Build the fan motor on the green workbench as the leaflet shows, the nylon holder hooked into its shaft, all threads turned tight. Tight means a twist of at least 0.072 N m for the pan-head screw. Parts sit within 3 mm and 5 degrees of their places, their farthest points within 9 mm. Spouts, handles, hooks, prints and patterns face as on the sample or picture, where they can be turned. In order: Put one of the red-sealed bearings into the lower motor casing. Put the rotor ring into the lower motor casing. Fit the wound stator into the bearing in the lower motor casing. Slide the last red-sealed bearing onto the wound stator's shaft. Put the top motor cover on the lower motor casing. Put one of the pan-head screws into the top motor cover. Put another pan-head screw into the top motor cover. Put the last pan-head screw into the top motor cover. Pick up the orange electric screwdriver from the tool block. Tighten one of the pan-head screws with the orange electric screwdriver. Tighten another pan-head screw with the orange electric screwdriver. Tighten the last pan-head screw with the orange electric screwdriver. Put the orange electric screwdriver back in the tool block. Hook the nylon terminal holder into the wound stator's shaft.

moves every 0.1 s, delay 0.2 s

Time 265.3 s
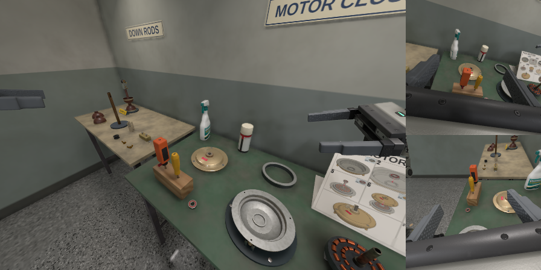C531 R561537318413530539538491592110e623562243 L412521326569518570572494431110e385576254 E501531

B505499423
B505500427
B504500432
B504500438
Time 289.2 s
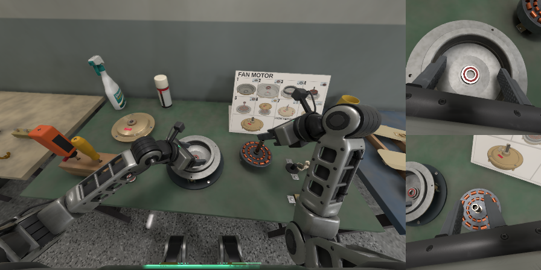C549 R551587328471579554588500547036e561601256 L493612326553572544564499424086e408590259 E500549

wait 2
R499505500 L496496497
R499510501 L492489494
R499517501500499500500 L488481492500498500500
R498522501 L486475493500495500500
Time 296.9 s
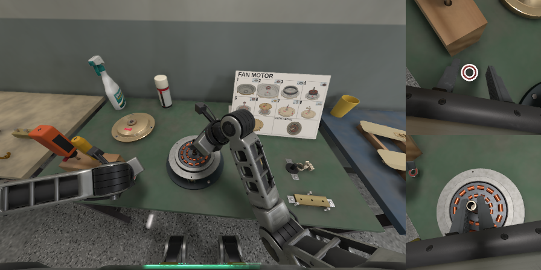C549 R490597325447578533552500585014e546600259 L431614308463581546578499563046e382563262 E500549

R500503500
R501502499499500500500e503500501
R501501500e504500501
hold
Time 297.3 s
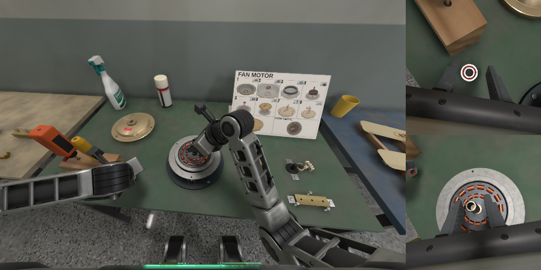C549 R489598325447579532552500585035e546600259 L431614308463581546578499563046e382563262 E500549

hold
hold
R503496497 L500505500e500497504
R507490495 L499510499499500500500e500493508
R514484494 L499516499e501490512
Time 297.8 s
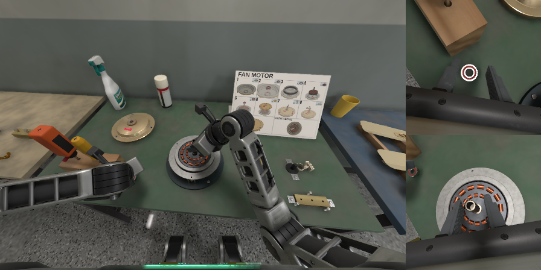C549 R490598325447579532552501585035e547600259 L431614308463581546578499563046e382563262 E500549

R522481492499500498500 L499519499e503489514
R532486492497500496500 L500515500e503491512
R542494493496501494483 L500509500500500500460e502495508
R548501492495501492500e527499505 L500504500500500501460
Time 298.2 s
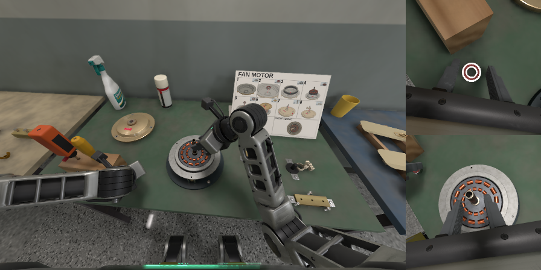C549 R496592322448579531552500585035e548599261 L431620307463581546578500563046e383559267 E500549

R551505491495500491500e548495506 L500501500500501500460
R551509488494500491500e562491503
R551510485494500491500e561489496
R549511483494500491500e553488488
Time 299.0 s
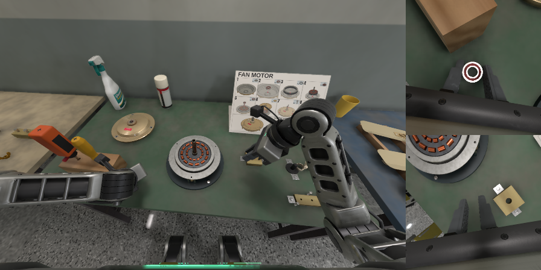C549 R535595312468593520553500585018e586593258 L431622307463581546578500562033e383557268 E500549

R543517473495500491500e538475464
R541518471494500491500e527480462
R540518469494501491500 L500500500
R537519467494501491500
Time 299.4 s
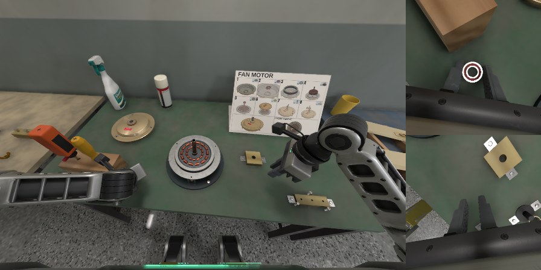C549 R557603300483598511554500584018e606583244 L431622307463581546578500562033e383557268 E500549

R533518468494500491500
R525514475496500493500
R516510483497500495500
R508505491
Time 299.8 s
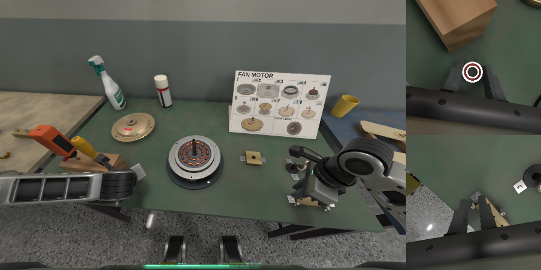C549 R571610288494600504555500584018e614574227 L431622307463581546578500562033e383557269 E500549

hold
hold
hold
L502496501
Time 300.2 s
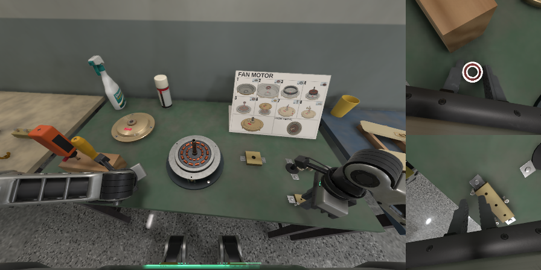C549 R577613282500600500555500584018e615572221 L431622307463581546578500562033e383557268 E500549

L506489502500502500500
L516479505500507500500
L526471509500512500500
L534467512500516500500
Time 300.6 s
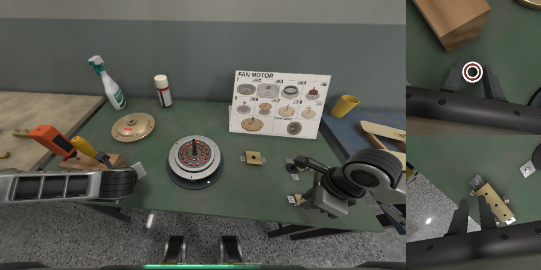C549 R577613282500600500555500584018e615572221 L432620308464581546579500561033e383557269 E500549

L539465513500518500500
L541465513500518500500e519491529
L541466513500518500500
L542467514500518500500
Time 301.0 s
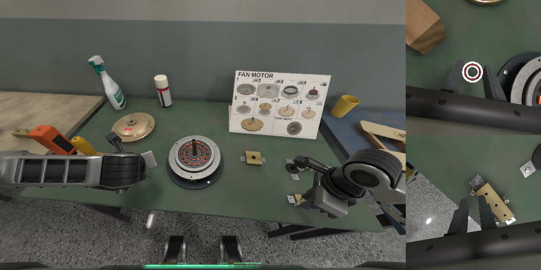C549 R577613282500600500555500584018e615572221 L448604313477581554592500539033e388555277 E500549

L543468514500518500500
L544469514500518500500
L545472513500519500500
L546480513500519500500e526487521
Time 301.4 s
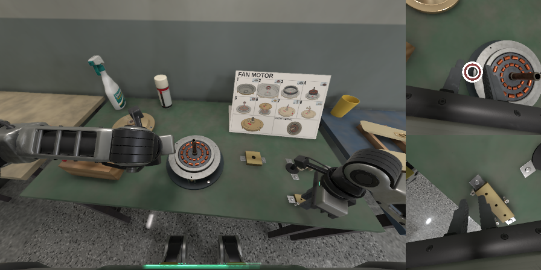C549 R577613282500600500555500584018e615572221 L464591318490581558599500516033e398551290 E500549

L546488514500518499500e525491517
L538499511500515499500e519497511
L526507508501511499500
L513508504501506500500
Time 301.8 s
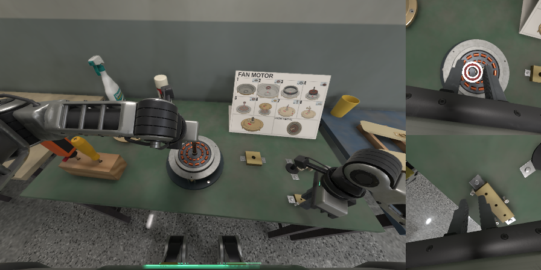C549 R577614282500600500555500584018e615572221 L487582325508581558599500485033e409546299 E500549

L504505501500503500500
hold
hold
L500500500
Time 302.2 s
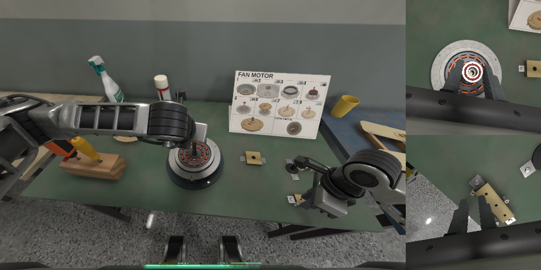C549 R577614282500600500555500584018e615572221 L492585326513581557597500477033e413547301 E500549

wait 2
L500501500
L501503499
L501506499500500499500
L501508499
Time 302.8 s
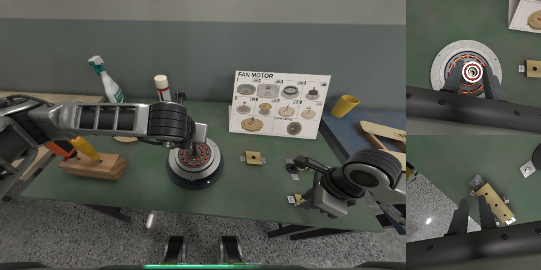C549 R577614282500600500555500584018e615572221 L492585326513581557597500477033e413547301 E500549

L500507500
L500504500
L500502500
L500501500
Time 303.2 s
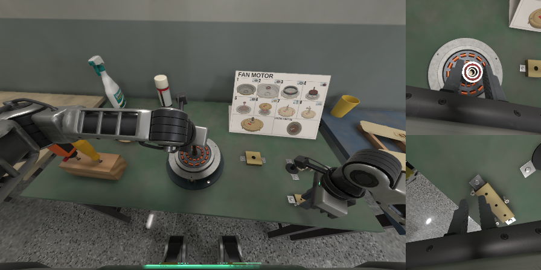C549 R577614282500600500555500584018e615572221 L492588326514581557597499477033e413549300 E500549

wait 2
L500504500
L500509500
L500516500
L500521500
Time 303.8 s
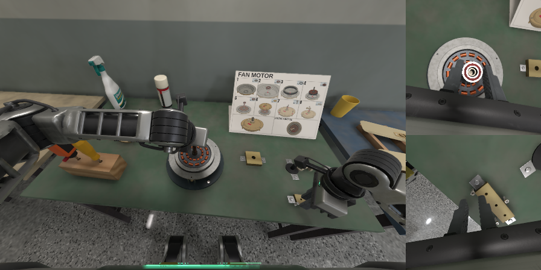C549 R577614282500600500555500584018e615572221 L492589326514581557597500477033e413549300 E500549

L500522500
L500520500
L500514500
L500508500500500500510
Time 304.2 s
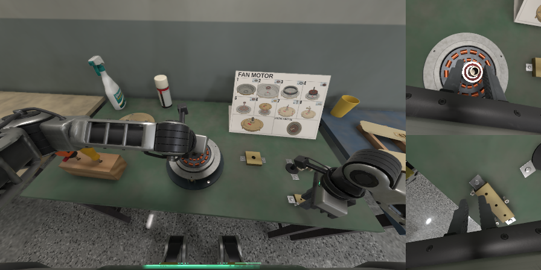C549 R577614282500600500555500584018e615572221 L492597326514581557597499477033e412553298 E500549

L500503500500500500507
hold
hold
hold
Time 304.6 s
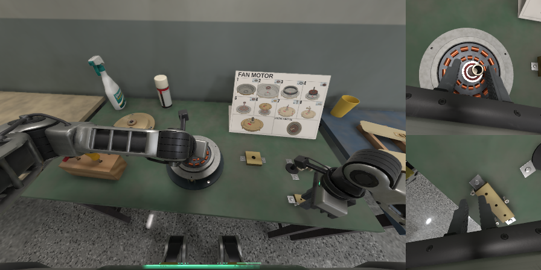C549 R577614282500600500555500584018e615572221 L492601326514581557597500477040e412555297 E500549

hold
L500497500
L500495500
L500494499
L500494499
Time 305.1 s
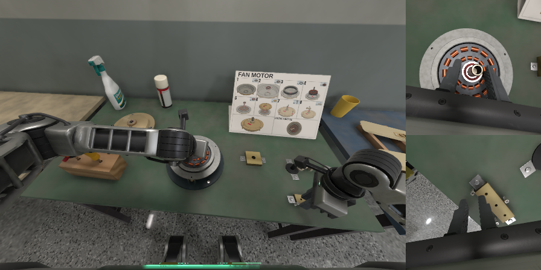C549 R577614282500600500555500584018e615572221 L492601326514581557597499477040e412555297 E500549

L500495498
hold
L500500499
L500500500500500501481
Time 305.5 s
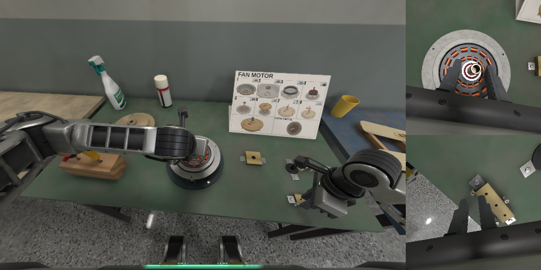C549 R577614282500600500555500584018e615572221 L492598325514581557597500477040e412554298 E500549

hold
hold
hold
hold
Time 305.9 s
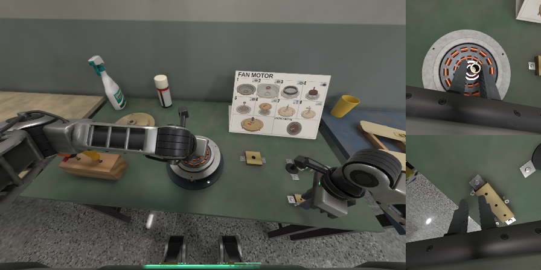C549 R577614282500600500555500584018e615572221 L492598325513581557597500477021e413554298 E500549

hold
L500502500
L499504500
L499507500
L500510499
L500516499
L499522499498500500500
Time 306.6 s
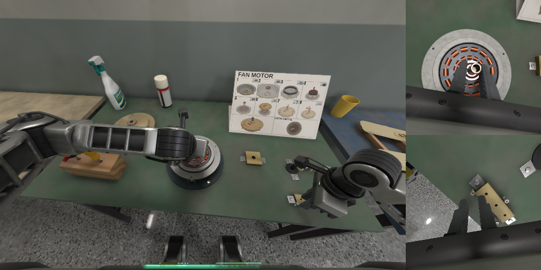C549 R577614282500600500555500584018e615572222 L492599325514581558597500477021e412555298 E500549

L499527499e500507497
L499528498
L499524498
L499525498
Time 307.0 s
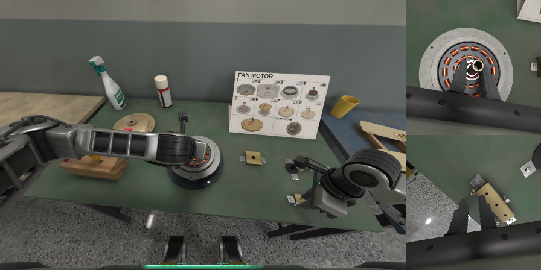C549 R577614282500600500555500584018e615572222 L492602326514579559597500477021e412556298 E500549

hold
L499525498
hold
hold
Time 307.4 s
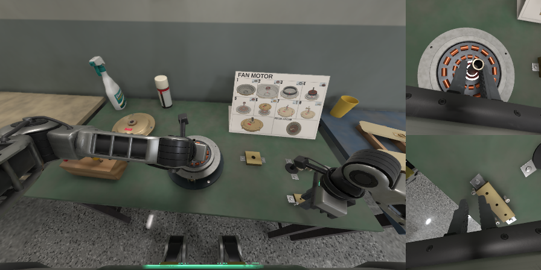C548 R577614282500600500555500584018e615572222 L492602326514578561597500477021e412557298 E500549

L499519498
L499513498
L499505497
L498496495
L497487490
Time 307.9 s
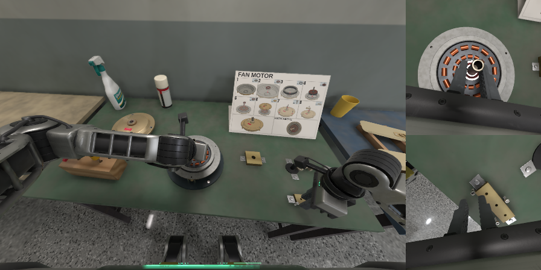C549 R577614282500600500555500584018e615572222 L492602326514579559597500477021e412556297 E500549

L496477487
L489472486498500500500
L479471489497501501537
L467475498496502501500
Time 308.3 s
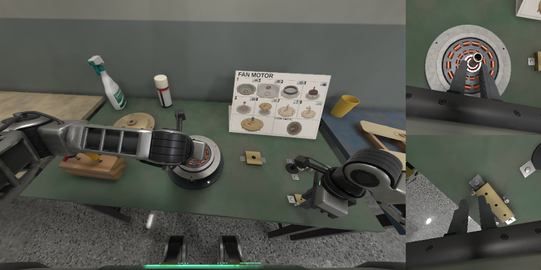C549 R577613282500600500555500584018e615572221 L491597322514581557597500477021e411554298 E500549

L458482508495502501500e456476476
L453491517495502502500e454478469
L453499522495503502500
L454505526495503502500
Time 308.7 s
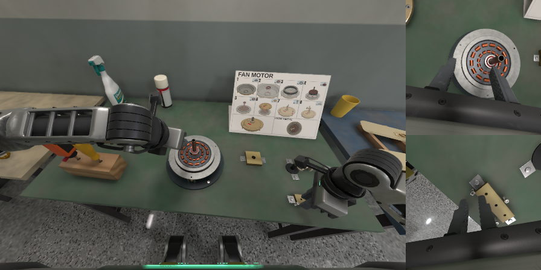C549 R577613282500600500555500584018e615572221 L475585321514585551597500474058e398545291 E500549

L455508528495502502500
L456511530495502501500
L457513530495503501500
L459514531495503502500
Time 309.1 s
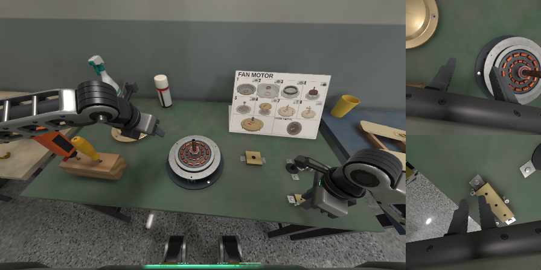C549 R577613282500600500555500584018e615572221 L455588333513589544596500471058e384540278 E500549

L460514533495502502500
L462515534495502502500
L463517534495503503500
L464517535495503503500e511501516
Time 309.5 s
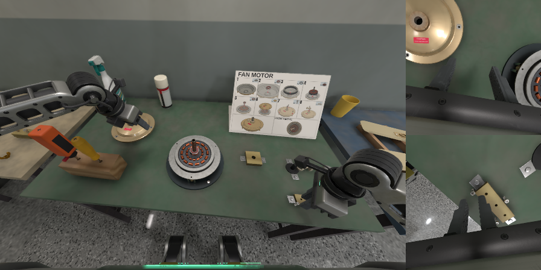C549 R577613282500600500555500584018e615572221 L437594347513592536595499467058e381540274 E500549

L465517537495502502500
L467516539496502502500
L470516537496503502500
L478513529497502502500
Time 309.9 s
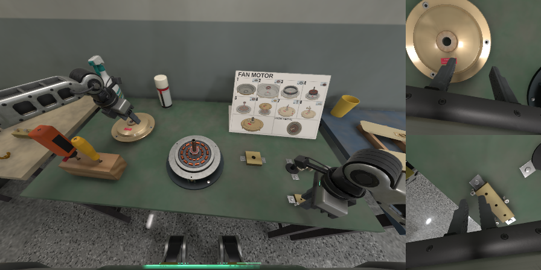C549 R577613282500600500555500584018e615572221 L421601363512595528593499464058e385541280 E500549

L486509521498501502500
L493504511
hold
hold
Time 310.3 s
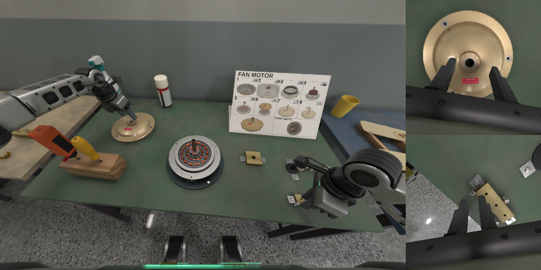C549 R577613282500600500555500584018e615572221 L413606374510597523592499461058e395543290 E500549

hold
L500505501
L499510501
L499516501
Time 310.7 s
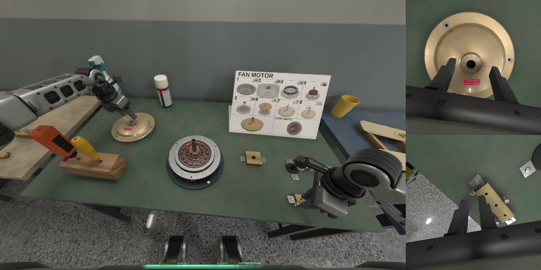C549 R577613282500600500555500584018e615572221 L412606374510597524592500461058e396543291 E500549

L499519501
L500516500
L500509500
L500504500
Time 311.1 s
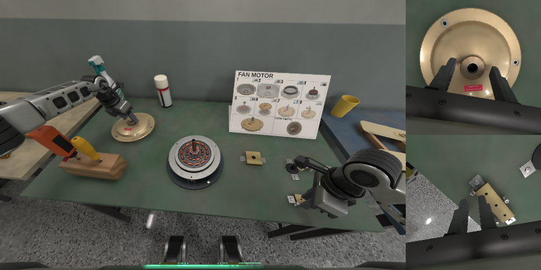C549 R577613282500600500555500584018e615572221 L412613375510597523592500461058e398546291 E500549

hold
hold
L499500500500500500460
L499500500500500500460
L500500500500500500460
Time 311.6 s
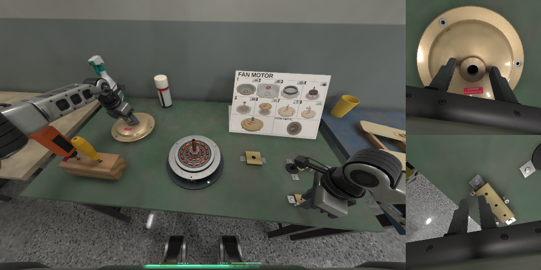C549 R577614282500600500555500584018e615572221 L412615375510597524592500461058e399547292 E500549

L500500500500500500490
L500500500500500500490
L500500500500500500490
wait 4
L502495499500499500500
L505488497500498500500
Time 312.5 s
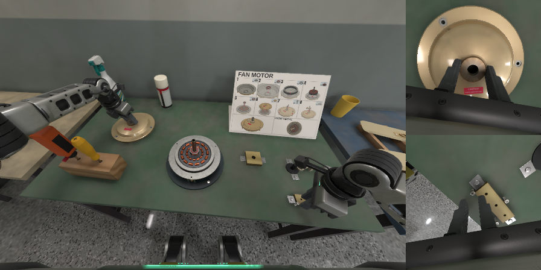C549 R577614282500600500555500584018e615572221 L412615375510597524592500461042e399547292 E500549

L514475492500496500500
L525466486501495500500
L532461480501493500500
L536463477500492500500
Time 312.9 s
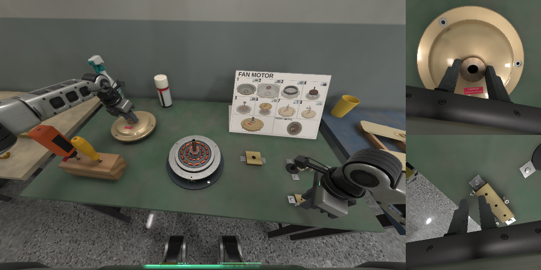C549 R577613282500600500555500584018e615572221 L415610373509597524593500464042e396545290 E500549

L539466476500492500500
L540469475500492499500
L541471474500492499500
L542472474500492500500
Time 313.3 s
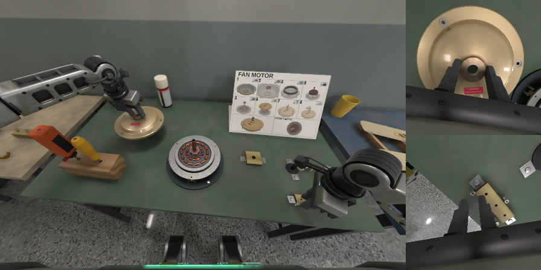C549 R577613282500600500555500584018e615572221 L430596364505597525597501475042e391539287 E500549

L543473474500492500500
L543474474500492499500e512488512
L544476474500492499500e515488514
L545478473500492500500e522490518
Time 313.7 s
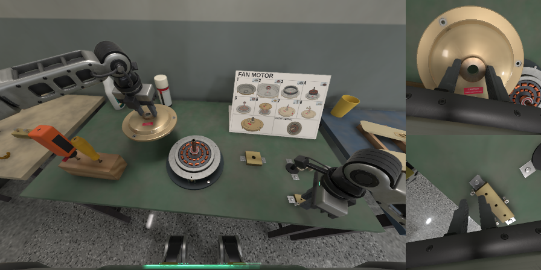C549 R577614282500600500555500584018e615572221 L450583351502597526599501490042e393535289 E500549

L545481472500492500500e526493519
L545484472500492500500e529491520
L545489471500492500500
L545495471500492500500
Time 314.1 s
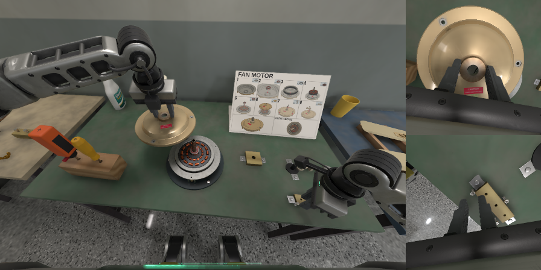C549 R577614282500600500555500584018e615572221 L469575339499597526600501503042e402532297 E500549

L540506475500492499500
L532517480500493499500
L520525487
L509525494500498500500
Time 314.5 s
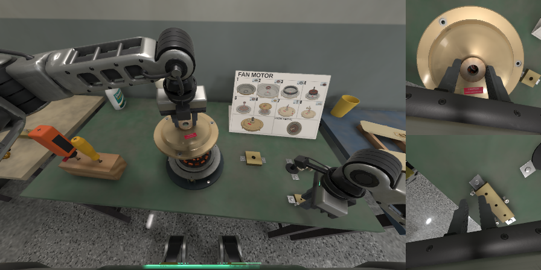C549 R577614282500600500555500584018e615572221 L487575327496597525599500515042e417530304 E500549

L502517498
L500508500
L500502500
hold
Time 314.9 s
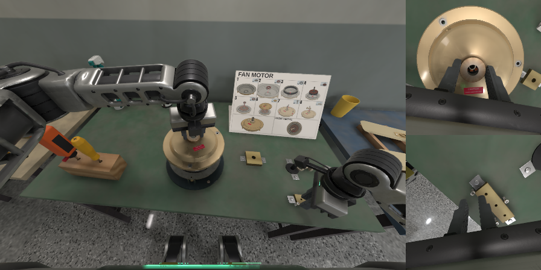C549 R577613282500600500555500584018e615572221 L491585325495597525598500518042e422535306 E500549

hold
L500499500
L500501500
L499505500500501500500
L499508500
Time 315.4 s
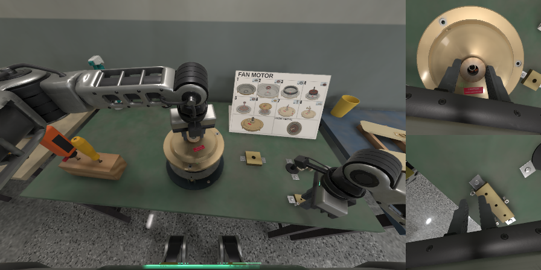C549 R577614282500600500555500584018e615572221 L491586325495597525598500518042e422536306 E500549

L500511499
L500515500
L500519500
L500519499
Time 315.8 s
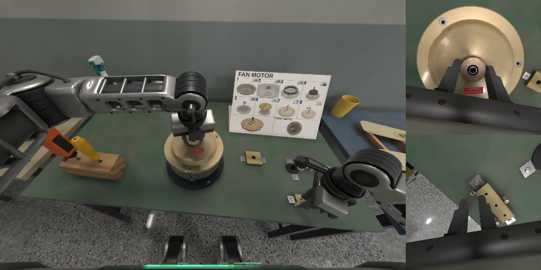C549 R577614282500600500555500584018e615572221 L491591325495597525599500517042e422538306 E500549

L500517499
L500516500
L500514500
L500512499
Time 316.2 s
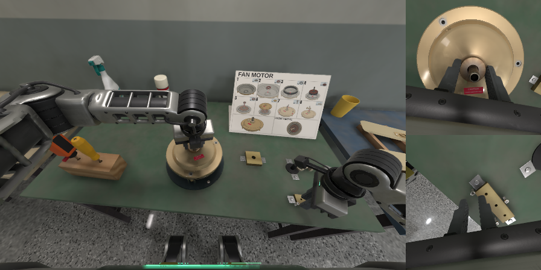C549 R577614282500600500555500584018e615572221 L491600325495597525599500517042e422543305 E500549

L499513499
L499513499
hold
hold
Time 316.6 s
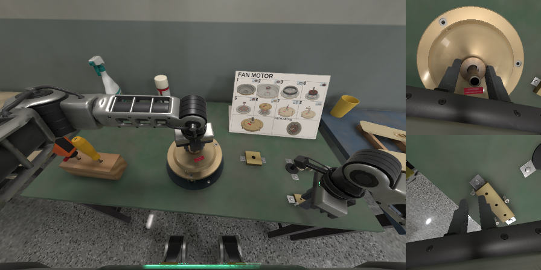C549 R577614282500600500555500584018e615572222 L491602326495596526599500517042e422545305 E500549

L499510499
L499507499
L500504499
L500503500499500500516
hold
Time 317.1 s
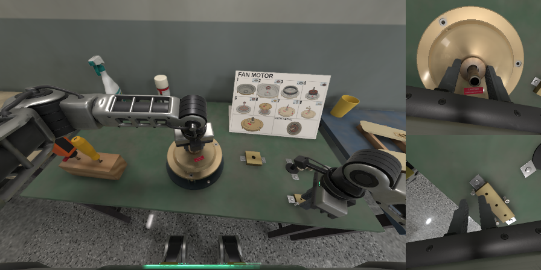C549 R577614282500600500555500584018e615572222 L491602326495596526599500517042e422544305 E500549

hold
hold
L500499499
hold
hold
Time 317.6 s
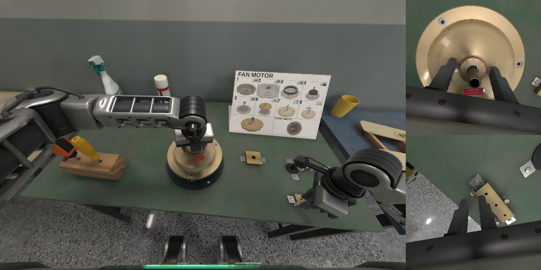C549 R577613282500600500555500584018e615572221 L491602325495597525599500517058e422545305 E500549

hold
R500504500 L500494498
R499509500 L500486496
R499514500 L500476494
R499515500 L500469494
